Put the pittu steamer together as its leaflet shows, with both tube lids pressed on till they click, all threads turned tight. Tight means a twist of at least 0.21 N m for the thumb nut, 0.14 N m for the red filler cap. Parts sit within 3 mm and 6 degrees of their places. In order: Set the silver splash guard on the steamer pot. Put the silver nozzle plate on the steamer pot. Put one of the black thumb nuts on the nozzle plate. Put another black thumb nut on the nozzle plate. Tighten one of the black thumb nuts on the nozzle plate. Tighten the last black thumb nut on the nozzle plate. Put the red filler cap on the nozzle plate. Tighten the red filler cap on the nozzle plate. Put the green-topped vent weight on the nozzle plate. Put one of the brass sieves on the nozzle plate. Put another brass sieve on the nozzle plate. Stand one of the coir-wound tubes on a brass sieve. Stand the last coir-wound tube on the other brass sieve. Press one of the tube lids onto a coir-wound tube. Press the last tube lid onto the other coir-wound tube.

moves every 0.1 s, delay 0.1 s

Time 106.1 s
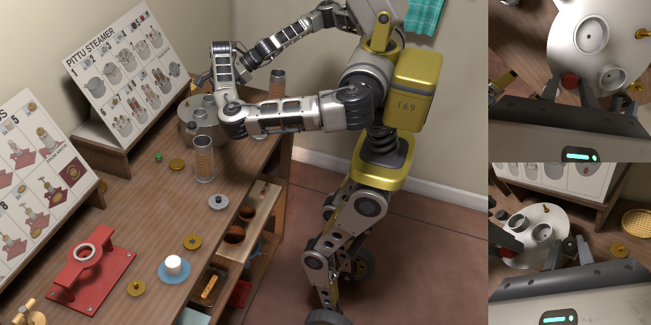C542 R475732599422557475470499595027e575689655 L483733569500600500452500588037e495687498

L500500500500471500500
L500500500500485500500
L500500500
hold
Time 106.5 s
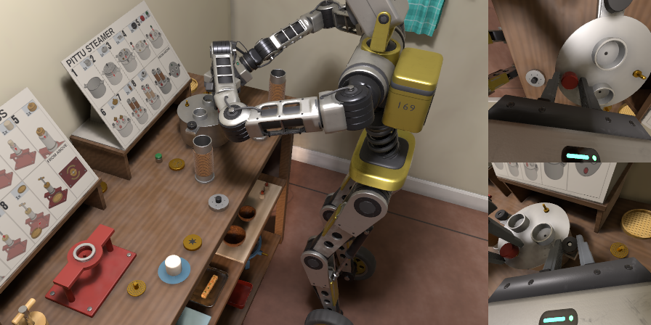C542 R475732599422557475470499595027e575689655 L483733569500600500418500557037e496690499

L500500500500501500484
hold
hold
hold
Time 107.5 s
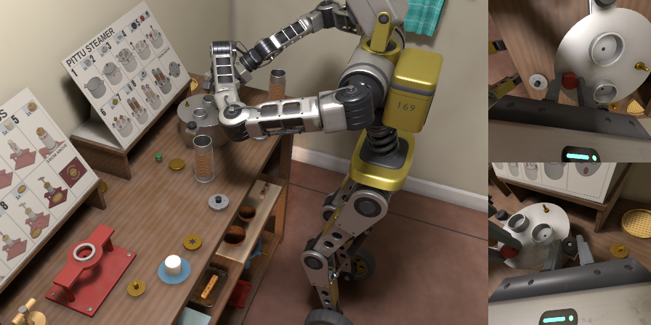C542 R475732599422557475470499595027e575689655 L483733569500600500431500572029e495689499

L500500500500554500500
L500500500500555500500
L500500500500555500500
L500500500500555501500
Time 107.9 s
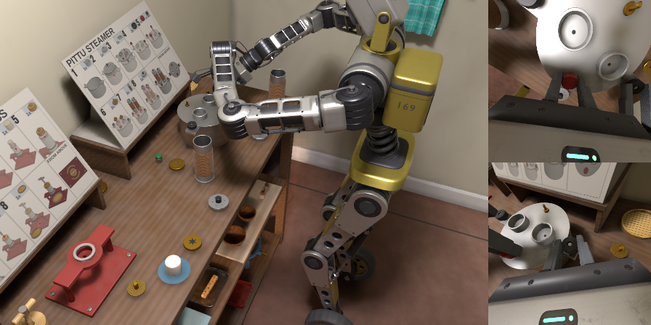C542 R475732599422557475470499595027e575689655 L483733569500600500501500600029e495687498

L500500500500555501500
L500500500500555500500
L500500500499555500500
L500500500500555501500
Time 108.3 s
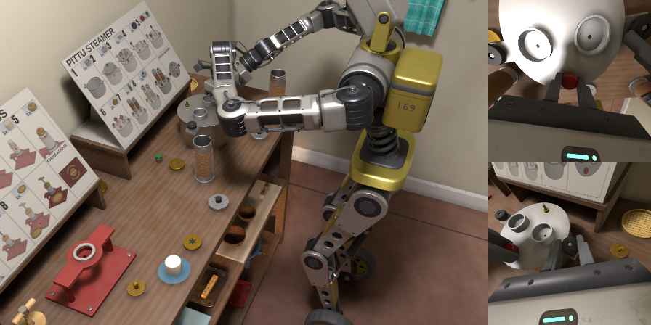C542 R475732599422557475470499595027e575689655 L483733569500600500573499569029e494684498

L500500500500555501500
L500500500500555501500
L500500500500555501500
L500500500500555501500
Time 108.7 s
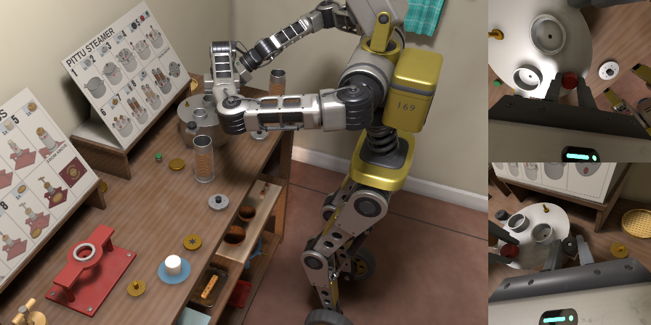C542 R475732599422557475470499595027e575689655 L483733569500600500600500494029e494682498

L500500500500555501500
L500500500500555501500
L500500500500555500500
L500500500500555500500
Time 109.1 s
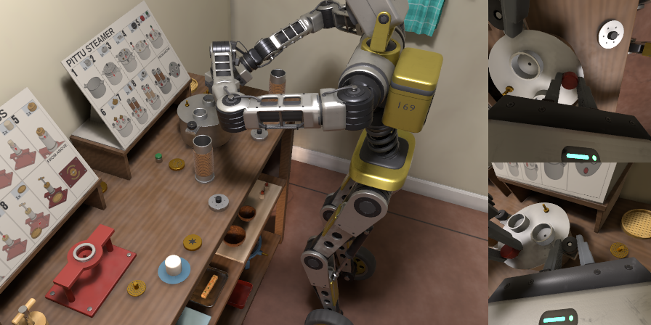C542 R475732599422557475470499595027e575689655 L483733569500600500557500418029e494680498

L500500500500555501500
L500500500500555500500
L500500500500555500500
L500500500500553500500
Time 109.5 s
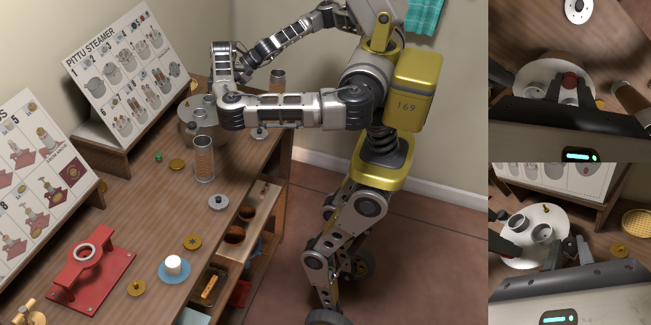C542 R475732599422557475470499595027e575689655 L483733569500600500489500401029e493679498

L500500500500542500500
L500500500500527500510
L500500500500502500509
L500500500500478500500
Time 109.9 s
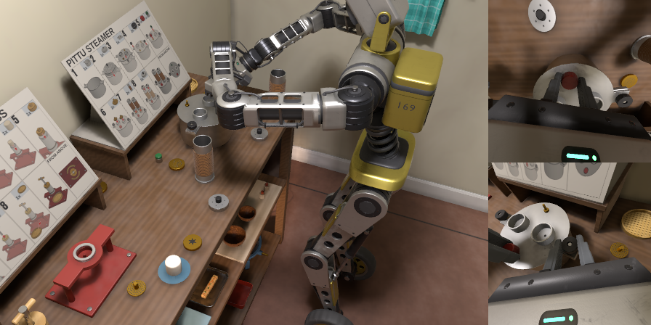C542 R475732599422557475470499595027e575689655 L483733569500600500434500425040e493679498

L500500500500459500500
L500500500500449500500
L500500500500446500500
L500500500500445500500
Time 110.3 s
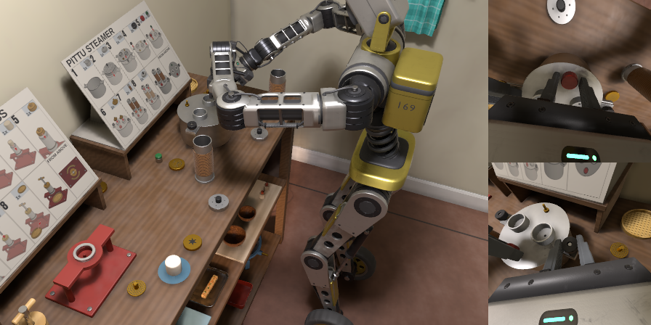C542 R475732599422557475470499595027e575689655 L483733569500600500479500402038e493679498

L500500500500445500500
L500500500500445500500
L500500500500445500500
L500500500501445500500
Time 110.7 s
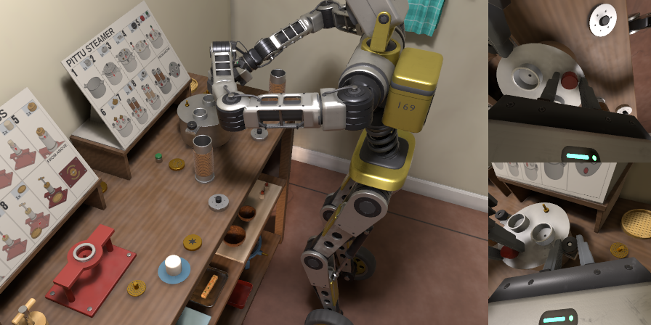C542 R475732599422557475470499595027e575689655 L483733569500600500557500418038e494680498

L500500500501445500500
L500500500500445500500
L500500500500445500500
L500500500500445500500
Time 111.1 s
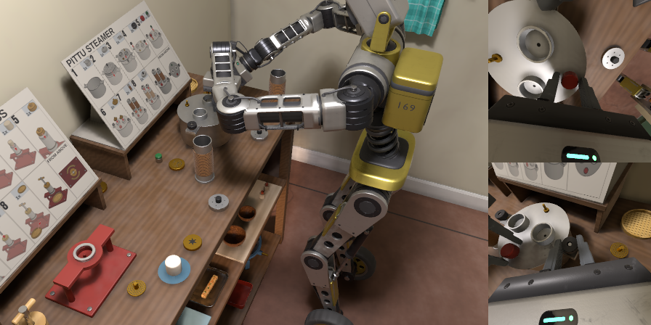C542 R475732599422557475470499595027e575689655 L483733569500600500599500484038e494682498

L500500499500445500500
L500500500500445500500
L500500500500446500500
L500500500500446499500
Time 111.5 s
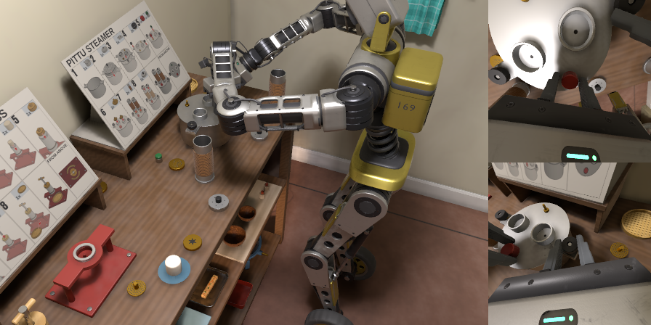C542 R475732599422557475470499595027e575689655 L483733569500600500579500561038e494683498

L500500500500445500500e502509501
L500500500500445500500
L501501500500445500500
L500500500500445500500
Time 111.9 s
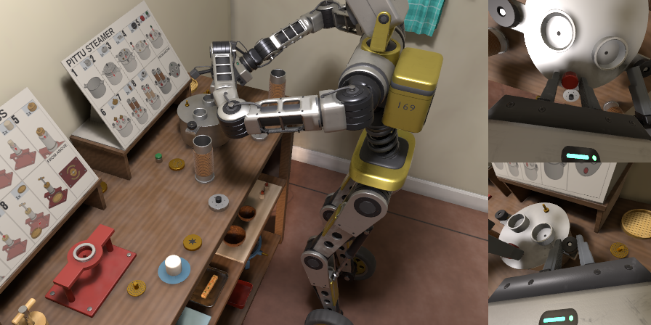C542 R475732599422557475470499595027e575689655 L483733569500600500511500599038e495687498

L500500501500445500500
L500500500500447500500
L500500500500458500500
L500500500500472500500
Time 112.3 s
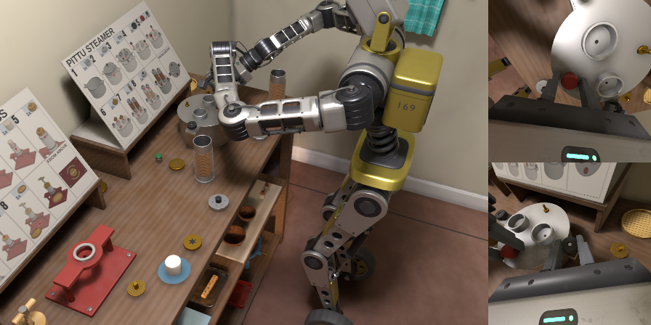C542 R475732599422557475470499595027e575689655 L483733569500600500436500577038e495689499

L500500500500485500500
hold
hold
L500500500500501500484
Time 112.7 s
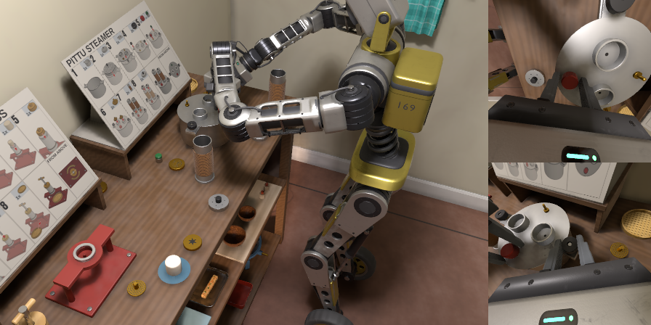C542 R475732599422557475470499595027e575689655 L483733569500600500418500557038e496690499

hold
hold
hold
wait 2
L500500500500513500500
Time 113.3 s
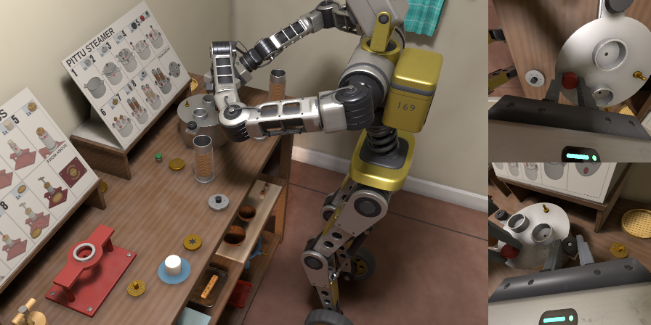C542 R475732599422557475470499595027e575689655 L483733569500600500418500557029e496690499

L500500500500528500500
L500500500500542500500
L500500500500550500500
L500500500500554500500
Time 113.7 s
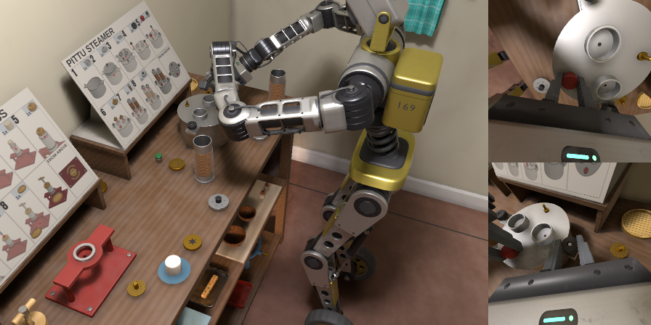C542 R475732599422557475470499595027e575689655 L483733569500600500444500583029e495688499

L500500500500555500500
L500500500500555500500
L500500500500555500500
L500500500500555500500
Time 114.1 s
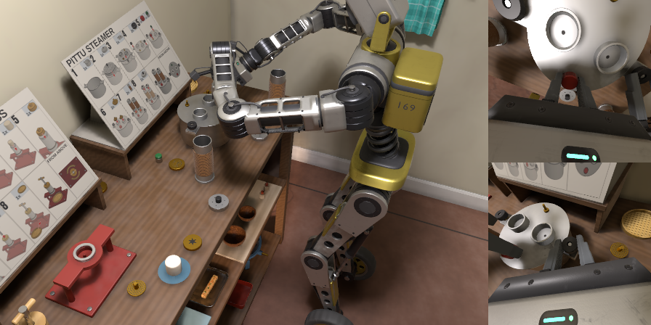C542 R475732599422557475470499595027e575689655 L483733569500600500521500598029e495686498

L500500500500555501500
L500500500500555501500
L500500499500555500500
L500500499500555500500
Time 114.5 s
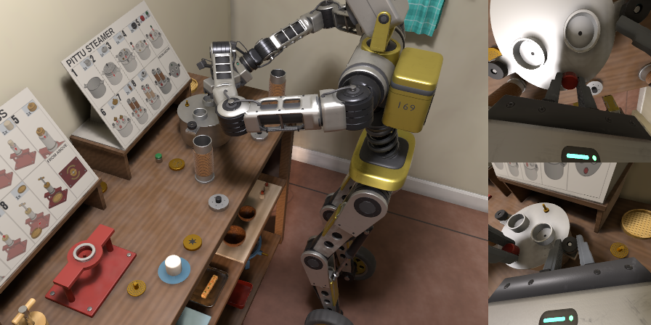C542 R475732599422557475470499595027e575689655 L483733569500600500585500552029e494684498

L500500499500555501500
L500500500500555501500
L500500500500555501500
L500500499500555501500
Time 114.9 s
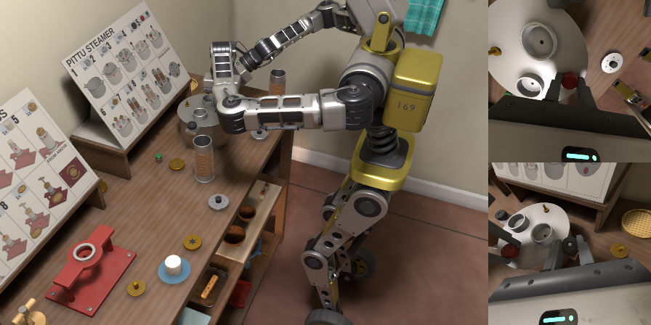C542 R475732599422557475470499595027e575689655 L483733569500600500597500474029e494682498

L500500499500555500500
L500500500500555501500
L500500500500555501500
L500500500500555500500
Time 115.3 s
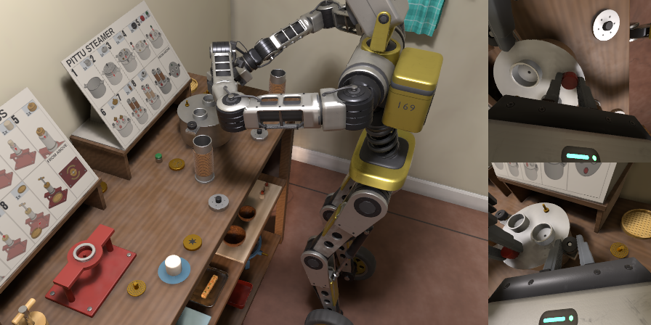C542 R475732599422557475470499595027e575689655 L483733569500600500548500412029e494680498

L500500500500555500500
L500500500500555500500
L500500500500553500500
L500500500500542500500
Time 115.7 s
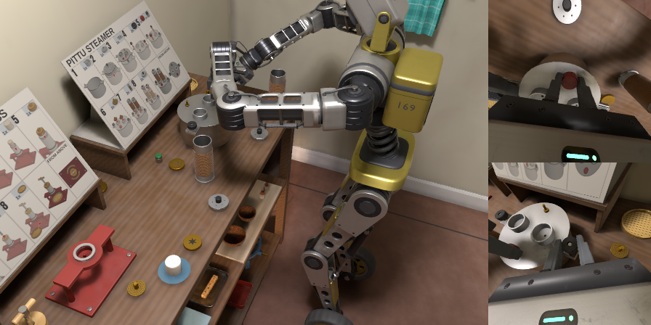C542 R475732599422557475470499595027e575689655 L483734569500600500469500405029e493679498

L500500500500527500510
L500500500500501500509
L500500500500478500500
L500500500500460500500
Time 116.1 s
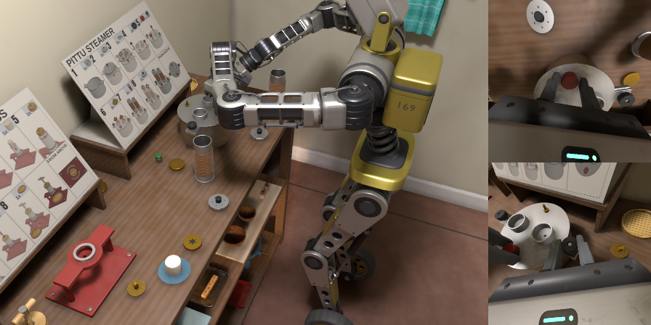C542 R475732599422557475470499595027e575689655 L483733569500600500437500423038e493679498

L500500500500450500500
L500500500500446500500
L500500500500445500500
L500500500500445500500
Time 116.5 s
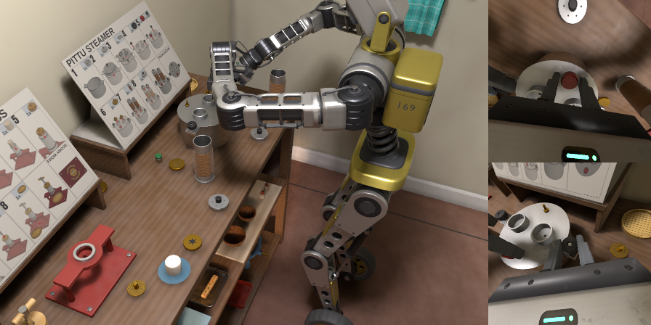C542 R475732599422557475470499595027e575689655 L483733569500600500499500400038e493680498

L500500500500445500500
L500500500500445500500
L500500500500445500500
L500500500500445500500
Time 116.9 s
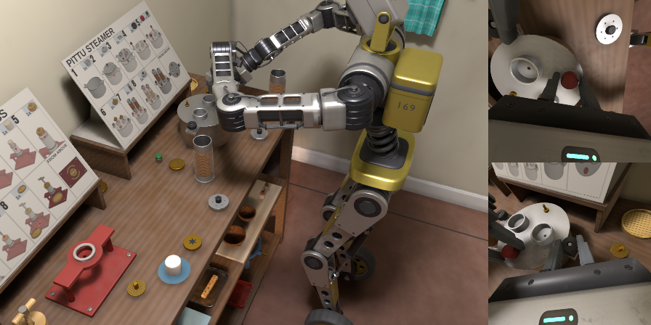C542 R475732599422557475470499595027e575689655 L483733569500600500572500430038e494681498

L500500500500445500500
L500500500500445500500
L500500500500445500500
L500500500500445500500
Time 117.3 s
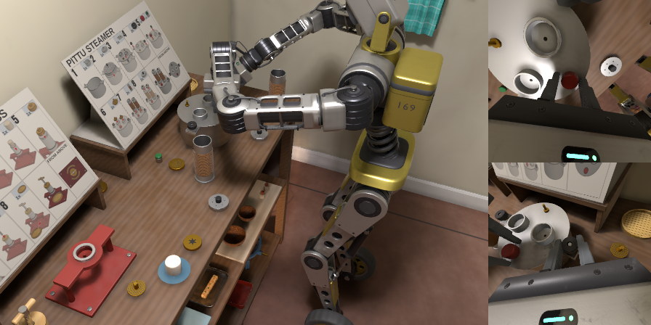C542 R475732599422557475470499595027e575689655 L483733569500600500600500504038e494682498

L500500500500445500500
L500500500500445500500
L500500500500445500500
L500500500500445500500e502509500
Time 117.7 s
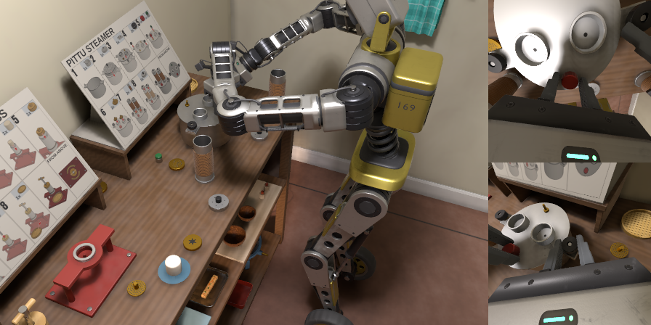C542 R475732599422557475470499595027e575689655 L483733569500600500566500576038e494684498

L500500500500445500500
L501500500500445500500
L500500500500445500500
L500501500500445500500
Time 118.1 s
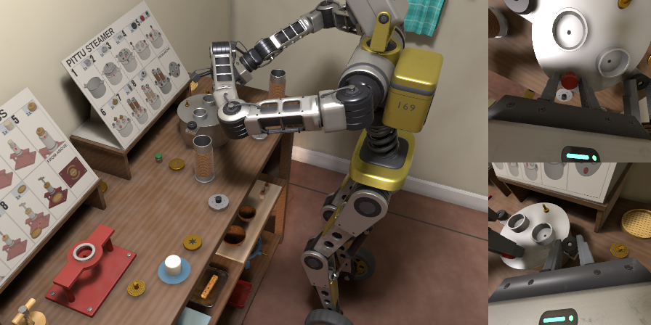C542 R475732599422557475470499595027e575689655 L483733569500600500490500600038e495687498

L500500500500447500500
L500500500500459500500
L500500500500472500500
L500500500500485500500
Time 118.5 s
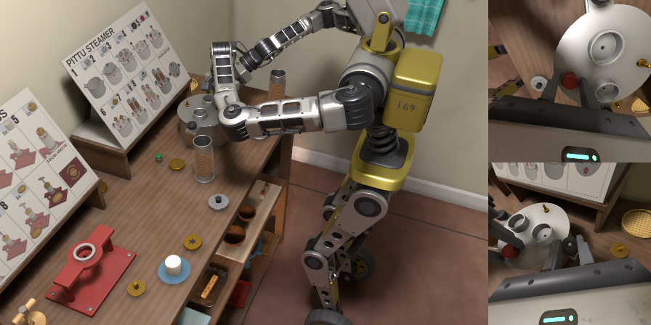C542 R475732599422557475470499595027e575689655 L483733569500600500426500568038e495689499

hold
hold
L500500500500500500484
hold
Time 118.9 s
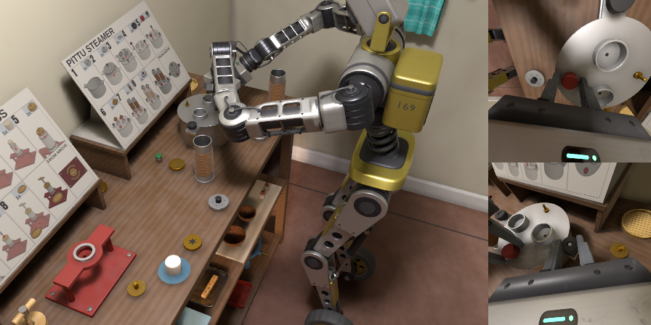C542 R475732599422557475470499595027e575689655 L483733569500600500418500557038e496690499

hold
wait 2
L500500500500501500504
hold
L500500500500500500500
